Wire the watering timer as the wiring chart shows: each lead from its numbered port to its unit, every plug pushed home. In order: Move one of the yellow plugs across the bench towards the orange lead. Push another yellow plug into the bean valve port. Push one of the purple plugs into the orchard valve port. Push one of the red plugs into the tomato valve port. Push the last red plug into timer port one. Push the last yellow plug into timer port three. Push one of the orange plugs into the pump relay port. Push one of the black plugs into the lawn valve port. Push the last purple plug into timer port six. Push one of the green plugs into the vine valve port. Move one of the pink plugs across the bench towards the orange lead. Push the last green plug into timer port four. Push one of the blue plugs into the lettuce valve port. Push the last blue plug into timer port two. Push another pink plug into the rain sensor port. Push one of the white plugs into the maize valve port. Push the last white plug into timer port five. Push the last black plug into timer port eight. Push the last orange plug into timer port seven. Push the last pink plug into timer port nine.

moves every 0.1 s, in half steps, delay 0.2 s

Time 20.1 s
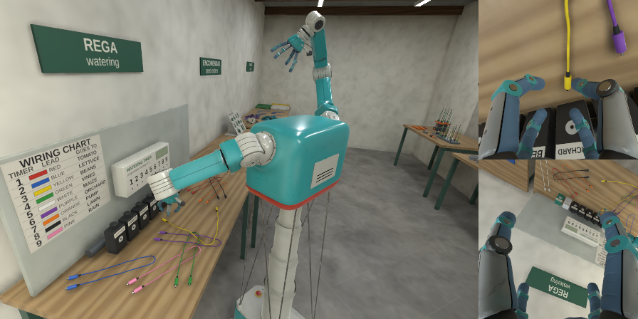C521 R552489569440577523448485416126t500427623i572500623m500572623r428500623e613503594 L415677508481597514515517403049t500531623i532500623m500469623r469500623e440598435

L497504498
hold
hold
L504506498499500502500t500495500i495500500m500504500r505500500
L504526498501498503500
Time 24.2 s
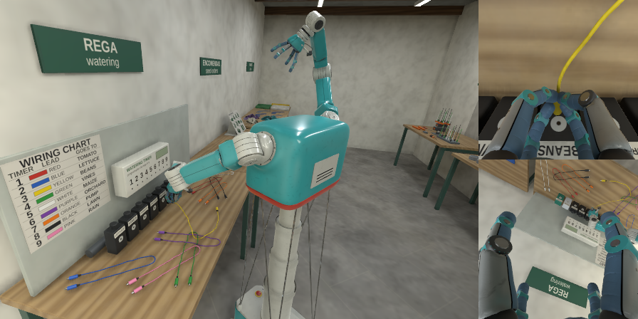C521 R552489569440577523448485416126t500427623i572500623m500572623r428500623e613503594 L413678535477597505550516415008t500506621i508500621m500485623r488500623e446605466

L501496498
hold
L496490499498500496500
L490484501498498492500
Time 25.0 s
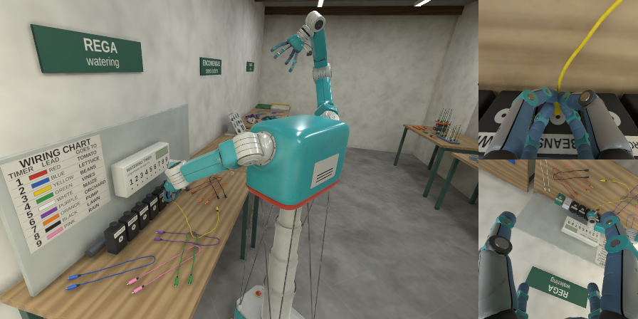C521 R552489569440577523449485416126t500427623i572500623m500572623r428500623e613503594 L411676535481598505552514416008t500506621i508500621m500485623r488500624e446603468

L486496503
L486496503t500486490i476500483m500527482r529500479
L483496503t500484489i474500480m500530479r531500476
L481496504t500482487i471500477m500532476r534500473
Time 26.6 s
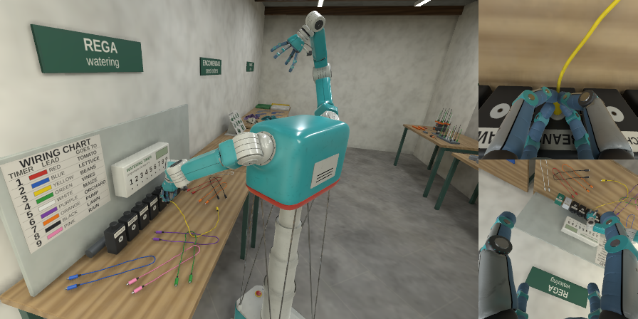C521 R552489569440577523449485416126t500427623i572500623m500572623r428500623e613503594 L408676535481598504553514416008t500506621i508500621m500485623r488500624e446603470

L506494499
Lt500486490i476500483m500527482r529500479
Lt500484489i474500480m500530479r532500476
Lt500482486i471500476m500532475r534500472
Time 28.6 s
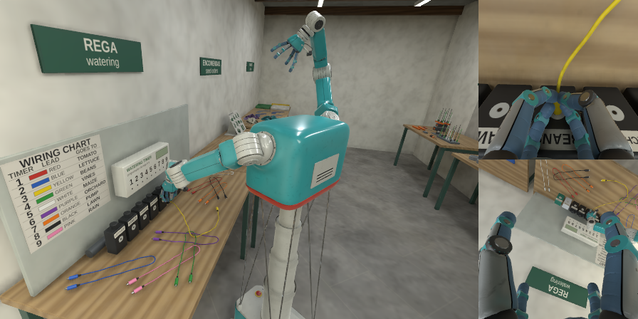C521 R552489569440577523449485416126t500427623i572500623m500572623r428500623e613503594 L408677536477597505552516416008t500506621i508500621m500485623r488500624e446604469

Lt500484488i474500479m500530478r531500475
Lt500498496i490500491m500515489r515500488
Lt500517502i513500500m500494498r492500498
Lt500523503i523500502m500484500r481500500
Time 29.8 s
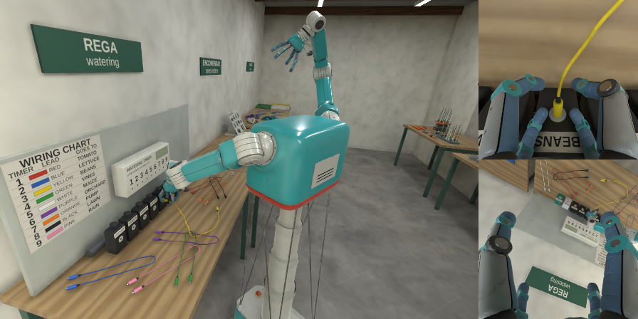C521 R552489569440577523449485416126t500427623i572500623m500572623r428500623e613503594 L409677535477597505551517416048t500531623i531500623m500470622r469500623e446604469

L531454482
L555444467m500494501
L568446444m500507500
L569464414498492499500m500510500
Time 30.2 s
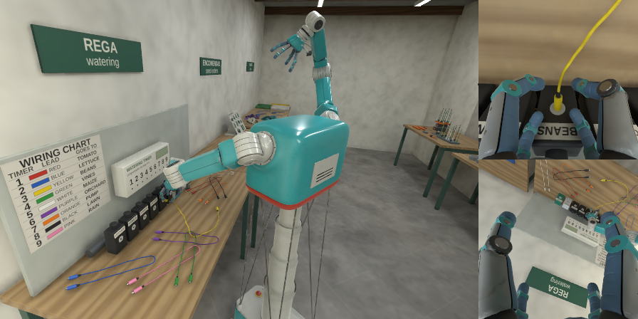C521 R551489569440577523449485416126t500427623i572500623m500572623r428500623e613503594 L414670533477597505552517416060t500531623i531500623m500458623r469500623e442601461

L551488393498486499500m500510500
L519514383499480497500e496494397
L481532387499476497500e501492407
L450538401498476499500e505490427
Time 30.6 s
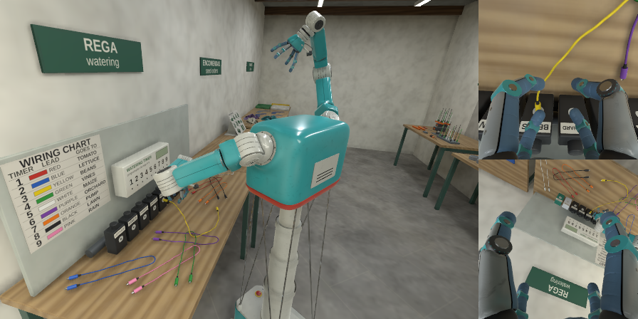C521 R552489569440577523449485416126t500427623i572500623m500572623r428500623e613503594 L426666512476597503559517421050t500531623i531500623m500468623r469500623e440600440

L442534414500478500500
L455530423500482500500
L476530434500488500500
L492530454
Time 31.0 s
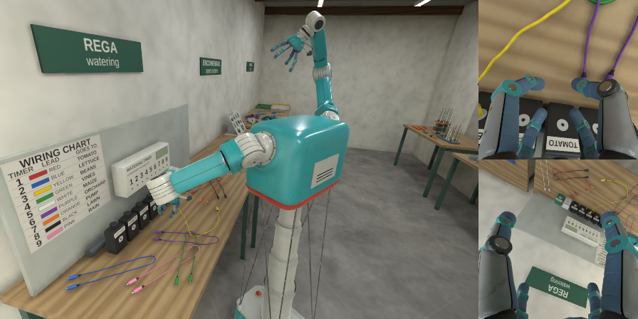C521 R552489569440577523449485416126t500427623i572500623m500572623r428500623e613503594 L416673494477597499570517431049t500531623i531500623m500469623r469500623e442599426

L500524474
L501510491
L499500497
hold
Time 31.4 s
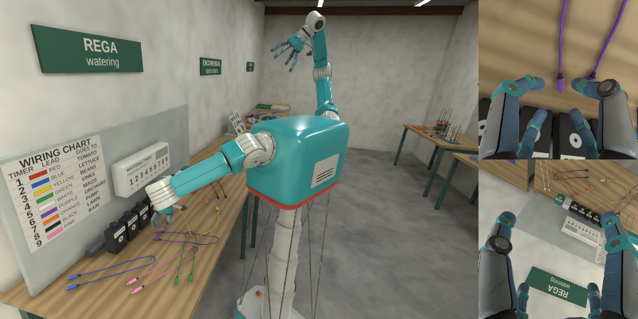C521 R552489569440577523449485416126t500427623i572500623m500572623r428500623e613503594 L415679485477597499573516433049t500531623i531500623m500469623r469500623e443599422

hold
hold
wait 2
L500498500
hold
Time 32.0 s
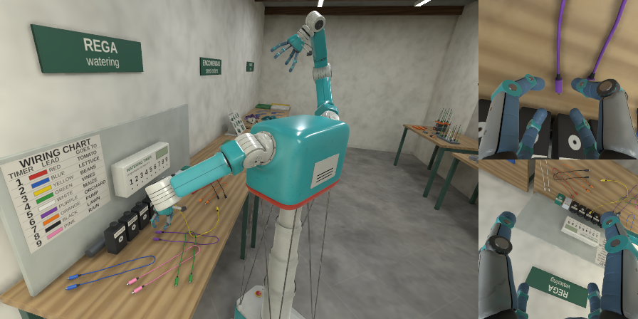C521 R552489569440577523449485416126t500427623i572500623m500572623r428500623e613503594 L414679486477597499573516433049t500531623i531500623m500469623r469500623e443599422

L500496500
hold
L501498498t500497500i497500500m500504500r503500500
L501514498499498502500t500496500i496500500m500505500r504500500
L499532497499496502500t500496500i496500500m500505500r504500500
L501538498t500496500i496500500m500505500r504500500
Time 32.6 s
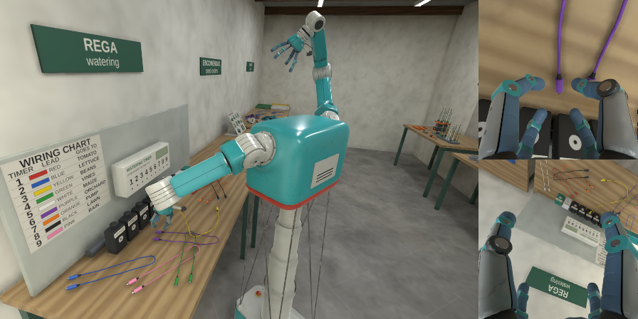C521 R552489569440577523449485416126t500427623i572500623m500572623r428500623e613503594 L414680486476597498573517433046t500530623i530500623m500470623r470500623e444600423

L501534498502498501500t500496500i496500500m500505500r504500500
L501524498t500496500i496500500m500505499r504500500
L501514498t500496500i496500500m500506499r504500500
L500506500t500496500i496500500m500505500r504500500
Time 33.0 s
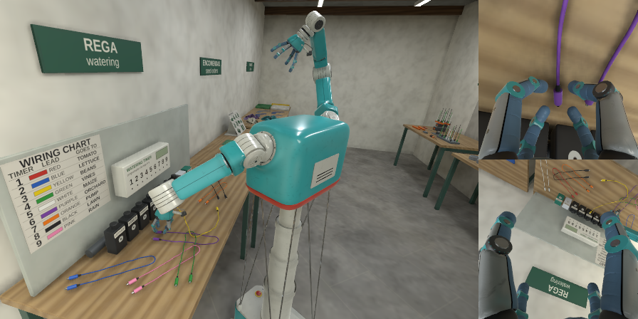C521 R552489569440577523449485416126t500427623i572500623m500572623r428500623e613503594 L414688485476597498574517435035t500525623i526500623m500476623r474500623e445605425

L502504501t500496500i496500500m500504500r504500500
Lt500496500i496500500m500504500r504500500
L501504498i496500500m500505500r504500500
L499506497t500497500i496500500r504500500
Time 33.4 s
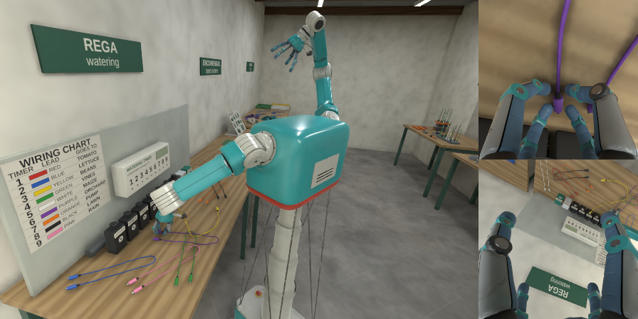C521 R552489569440577523449485416126t500427623i572500623m500572623r428500623e613503594 L414689485476597498574517435024t500519622i521500623m500481623r479500623e446605425

Lt500497501i497500501m500505500r504500500
Li497500501m500505500r505500500
Lt500498501i497500501m500503500r505500500
Lt500497501i496500501m500500499r499500500
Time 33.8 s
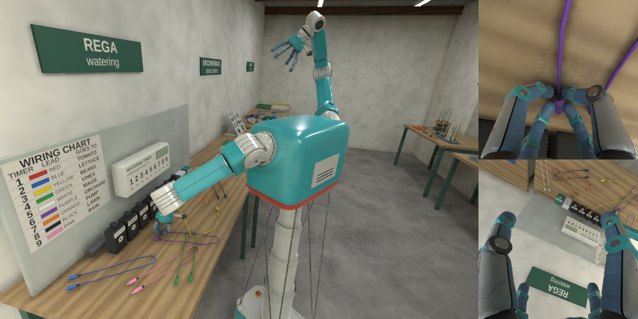C521 R552489569440577523449485416126t500427623i572500623m500572623r428500623e613503594 L414690485476597498574517435015t500514622i516500622m500486623r483500623e446606425

Lt500501500i496500500r499500499
Li495500500m500500499
Lt500501500i499500499m500502499r502500499
L501504498t500492497i488500494m500514494r514500494
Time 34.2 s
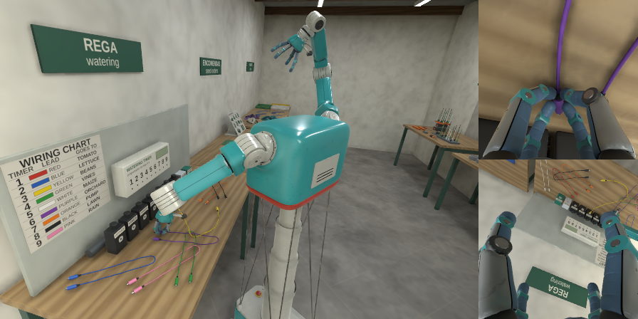C521 R552489569440577523449485416126t500427623i572500623m500572623r428500623e613503594 L414690485476597498574518435014t500513622i511500623m500485623r483500623e446606425

Lt500483491i477500484m500525484r526500485
Lt500478485i470500475m500532475r532500476
Lt500479486i471500476
L501500498i472500477
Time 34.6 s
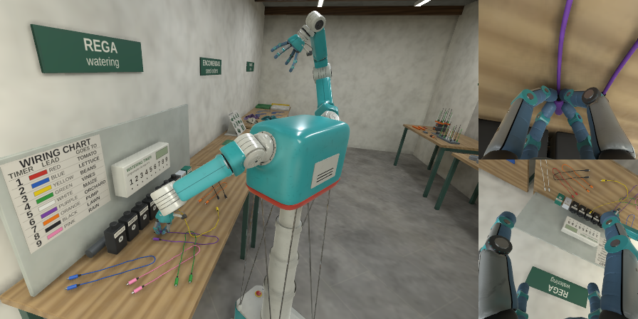C521 R552489569440577523449485416126t500427623i572500623m500572623r428500623e613503594 L414690485475597498574518435009t500510621i509500621m500487623r485500622e446606425

L500482500i474500479
L501460503
L504432519500504500500t500485490i480500485m500526482r526500483
L514420538500508500500t500489493i481500487m500524484r523500485
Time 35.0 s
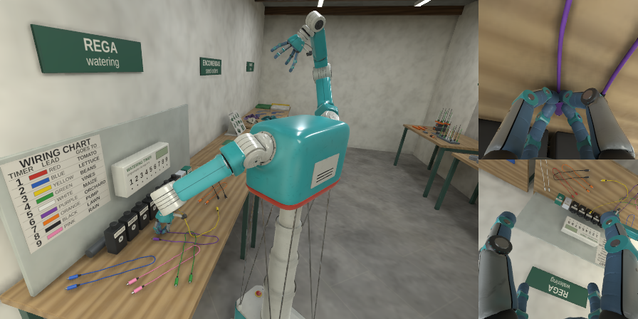C521 R551489569440577523449485416126t500427623i572500623m500572623r428500623e613503594 L414686486476597498574517435007t500507620i507500621m500487623r485500622e445604424

L539434557500520500500
L559462567498534499500
L537486579498538499500
L496498586500534500500
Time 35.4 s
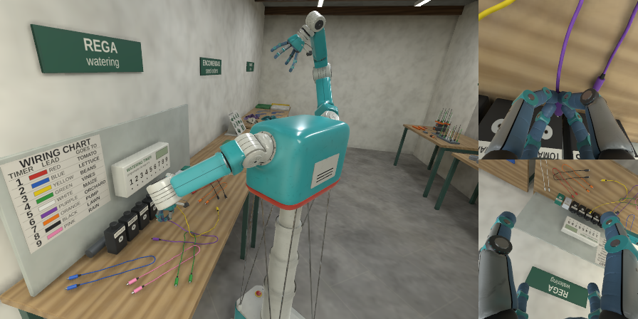C521 R552489569440577523449485416126t500427623i572500623m500572623r428500623e613503594 L421674497476597501563517425007t500507620i507500621m500487623r485500622e442601428

L458506571500520500500
L438512548500508500500
L440512525t500488492i480500485m500525483r525500484
L455508514t500486491i477500482m500528480r528500481
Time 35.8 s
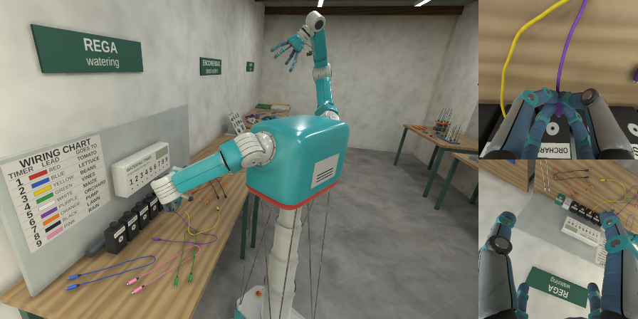C521 R552489569440577523448485416126t500427623i572500623m500572623r428500623e613503594 L417675511477597505551516415007t500507620i507500621m500487623r485500622e442603442

L476502508i478500483m500527481r527500482
L492498502t500489494i481500487m500524485r523500486
hold
Lt500489493
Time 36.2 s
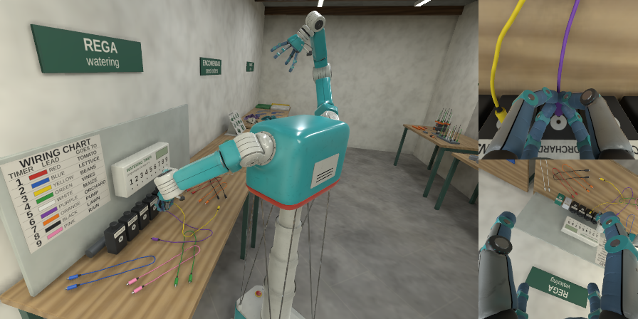C521 R552489569440577523449485416126t500427623i572500623m500572623r428500623e613503594 L408678514477597505550516415007t500507620i507500621m500487623r485500622e442603447

hold
L496492499499500494500m500524484r524500485
L490488501498500489500
L488488504
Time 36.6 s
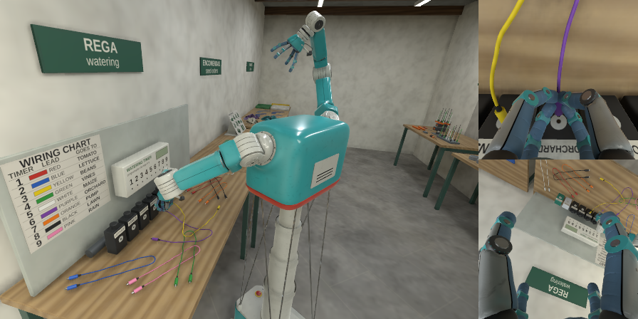C521 R552489569440577523449485416126t500427623i572500623m500572623r428500623e613503594 L408678514477597505550516415007t500507620i508500621m500487623r485500623e442603447

L488492504
L487496501
L487496501
L486496503
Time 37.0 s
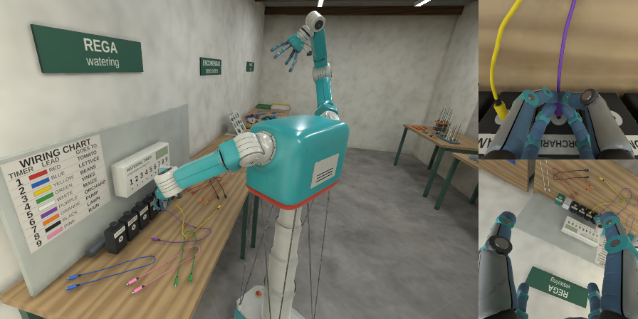C521 R552489569440577523449485416126t500427623i572500623m500572623r428500623e613503594 L405676515481598504551513415007t500507620i508500621m500487623r485500623e441602449

L486494503t500487492i479500485m500526482r525500484
L483494503t500485490i476500482m500529479r528500481
L482494505t500483489i474500479m500531476r531500478
L483494503t500482487i473500477m500533474r532500476
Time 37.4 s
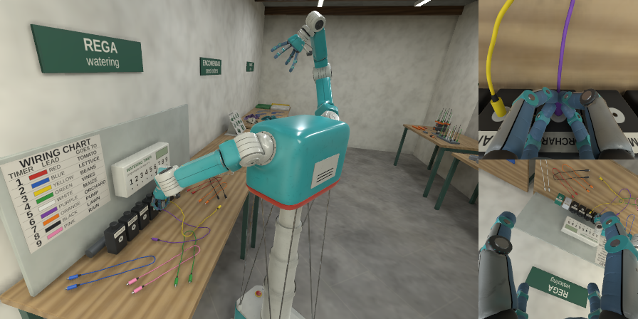C521 R552489569440577523449485416126t500427623i572500623m500572623r428500623e613503594 L404676515482598504551512415007t500507620i507500621m500487623r486500623e441602451

hold
L496494499i472500477
L501494498
L506494499
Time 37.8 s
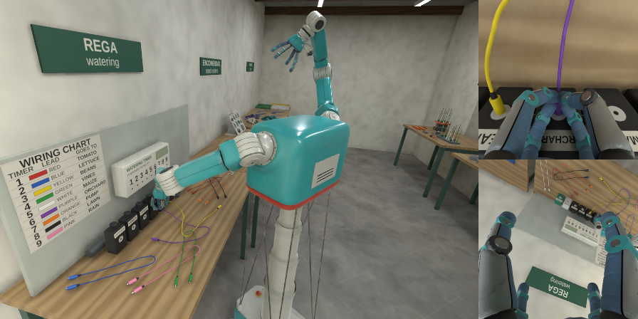C521 R552489569440577523449485416126t500427623i572500623m500572623r428500623e613503594 L403676515482598504551513415007t500507620i507500621m500487623r486500623e441602451

L507494497
Lt500484489i475500480m500530477r530500479
Lt500482487i472500477m500533474r532500475
hold
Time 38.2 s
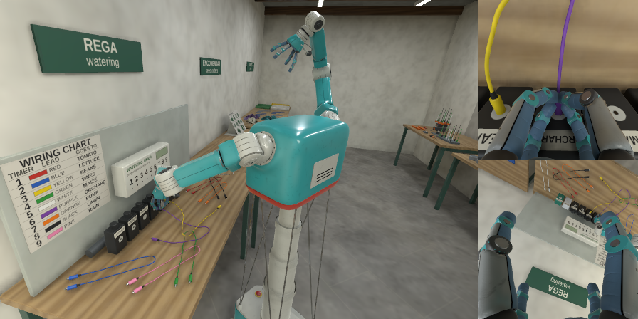C521 R551489569440577523449485416126t500427623i572500623m500572623r428500623e613503594 L403676515481598504551513415007t500507620i507500621m500487623r486500623e441602450

hold
L501496498
hold
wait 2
L504496498t500484488i474500478m500532475r531500477
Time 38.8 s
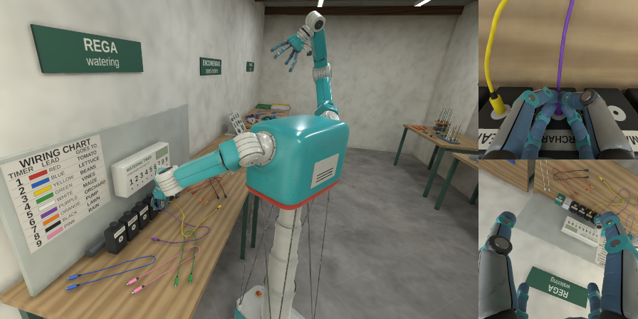C521 R552489569440577523449485416126t500427623i572500623m500572623r428500623e613503594 L403676515481598504551513415007t500507620i507500621m500487623r486500623e441602451

Lt500495495i487500489m500519486r519500487
L506496499t500513501i510500499m500496497r497500497
Lt500518503i523500502m500483500r484500500
Lt500525504i526500503m500480501r482500501
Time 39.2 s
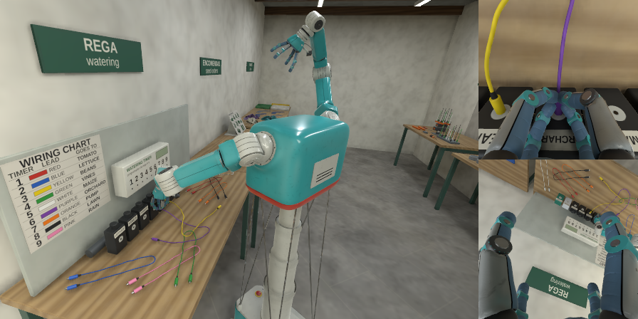C521 R551489569440577523449485416126t500427623i572500623m500572623r428500623e613503594 L403676515481598504551513415009t500508619i508500620m500486622r485500622e441602450

Li519500503m500480502r481500502
Lt500508501i508500501m500484500r486500501
Lt500501500m500488499r490500500
hold
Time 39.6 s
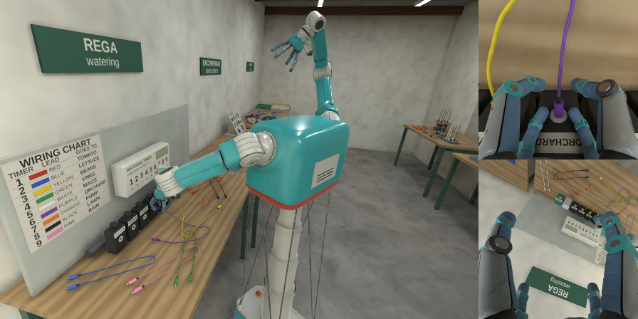C521 R552489569440577523449485416126t500427623i572500623m500572623r428500623e613503594 L404677515481598504551513415050t500532623i532500623m500468623r468500623e441602450

L494492498i499500500r495500500
L498486499m500493501r496500500
L512474496r498500500
L531460496501500498500m500496501
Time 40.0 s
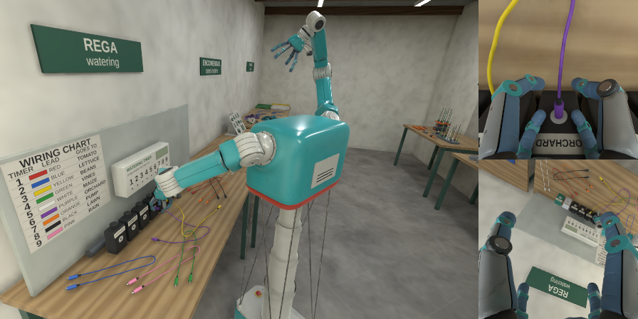C521 R552489569440577523449485416126t500427623i572500623m500572623r428500623e613503594 L405676515481598504551513415053t500531623i531500623m500465622r464500623e441602449

L554448497m500502501r504500500
L572440507500498500500m500506500r505500500
L586442525500488500500m500507500r505500500
L589448546500476500500
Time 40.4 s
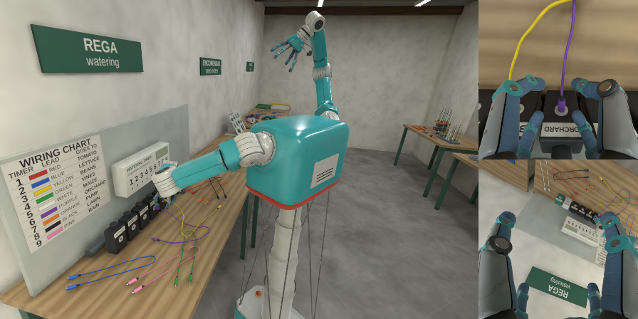C521 R552489569440577523449485416126t500427623i572500623m500572623r428500623e613503594 L418665516481598504552513416053t500531623i531500623m500465623r466500623e440599444

L581458563500464500500
L563466572502452501500
L541474577501444503500
L525476579502442504500
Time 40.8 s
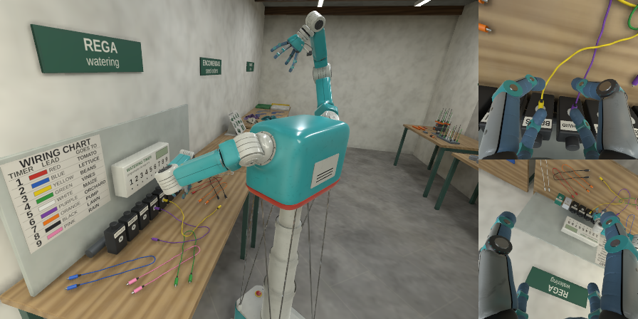C521 R552489569440577523448485416126t500427623i572500623m500572623r428500623e613503594 L433657530480598499575515435050t500531623i531500623m500468623r469500623e442602456

L515480579504444505500
L513484575503450507500
L518486564501460506500
L525490553502470504500
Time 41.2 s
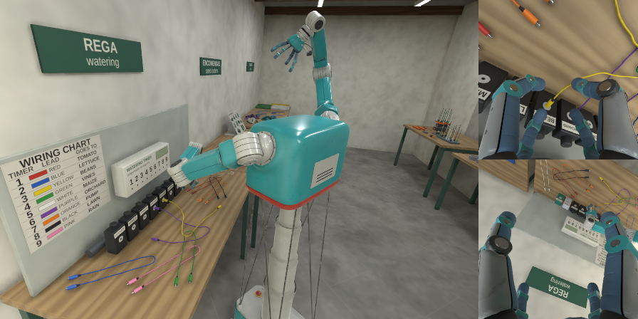C521 R552489569440577523448485416126t500427623i572500623m500572623r428500623e613503594 L435654545478597493592519466049t500531623i531500623m500469623r469500623e449602476

L527494539502482504500
L523494527
L513496513500498500500
L505496503
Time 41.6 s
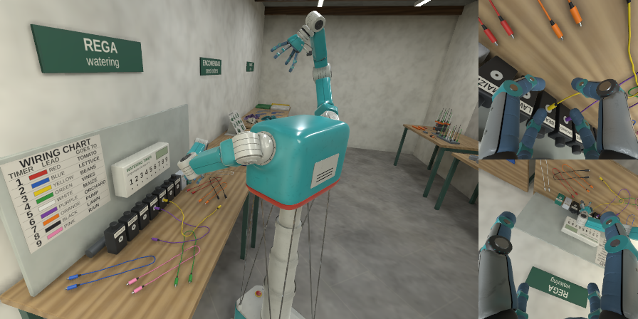C521 R552489569440577523448485416126t500427623i572500623m500572623r428500623e613503594 L440653554476597491596521480049t500531623i531500623m500469623r469500623e455601487

hold
hold
L493498478502496501500e484500480
L485500457503490499500
L480508436501478498500
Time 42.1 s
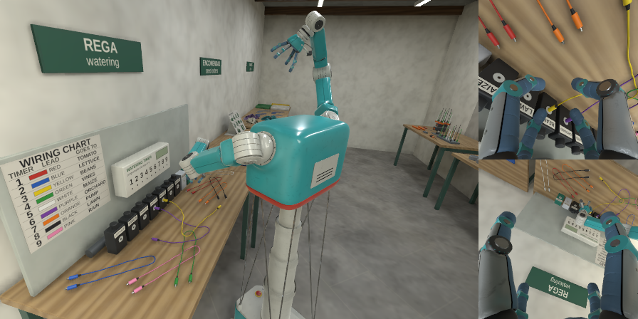C521 R552489569440577523449485416126t500427623i572500623m500572623r428500623e613503594 L440653554477597491596521481049t500531623i531500623m500469623r469500623e454601486

L476518427499464497500
L473526420499454497500
L473528418501450498500
L473524420500454500500
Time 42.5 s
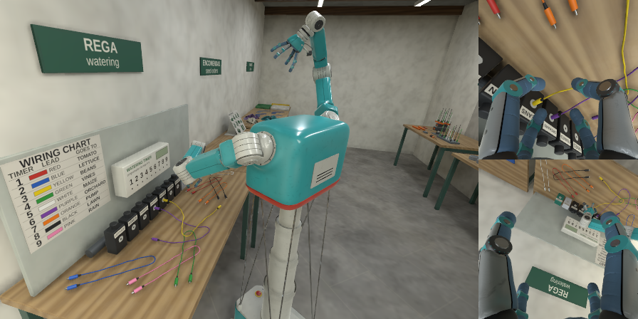C521 R552489569440577523449485416126t500427623i572500623m500572623r428500623e613503594 L435657538481597486598520505049t500531623i531500623m500469623r469500623e450606474

L476516431500464500500
L481508445498478499500
L488500456498488499500
L492498476
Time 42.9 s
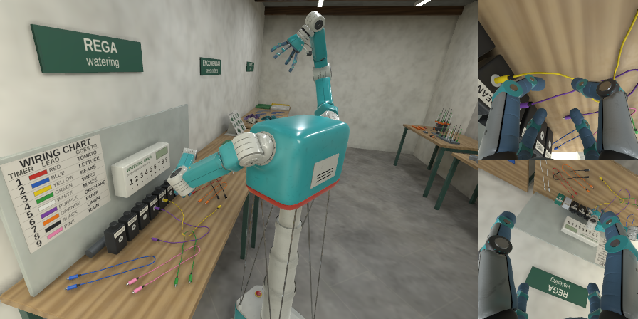C521 R552489569440577523449485416126t500427623i572500623m500572623r428500623e613503594 L431662524485597482593520530049t500531623i531500623m500469623r469500623e448610462

hold
L501496498
hold
hold
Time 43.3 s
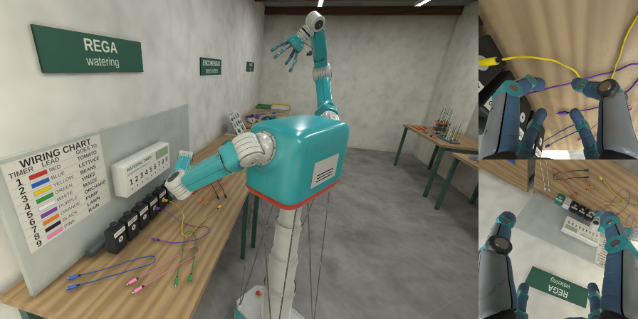C521 R552489569440577523449485416126t500427623i572500623m500572623r428500623e613503594 L429662520486597481592519533049t500531623i531500623m500469623r469500623e448611459

B500500499
B504500492
B509500479
L499498504 B515499462
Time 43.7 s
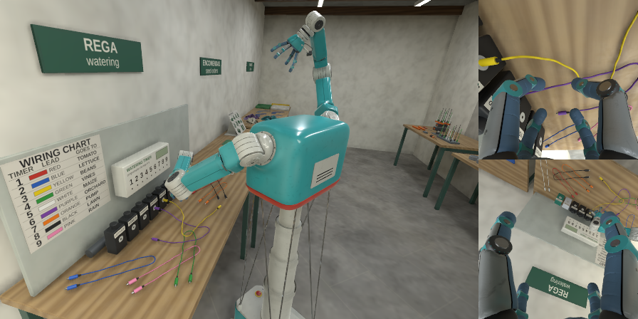C521 R552489569440577523448485416126t500427623i572500623m500572623r428500623e613503594 L429662521486597481593520533049t500531623i531500623m500469623r469500623e447611460

B521498448
R502498504 B526497438
L501498503 B530496435
B531494436
